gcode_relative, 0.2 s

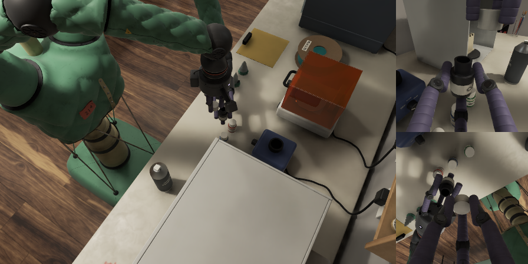R 578 130 993, -1 -1 -100, -2 -100 1, 25. L 598 151 909, 52 -85 0, -74 -45 50, 35. Camera 825 -285 1715, -29 38 -88, 85 53 -5

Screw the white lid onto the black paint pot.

T1 G91 G1 X7.3 Y13.4 Z-10.1 A0.2 B-0.1 C5.9 S17.2
T2 G91 G1 X0.0 Y0.0 Z0.0 A0.0 B0.0 C0.0 S29.1
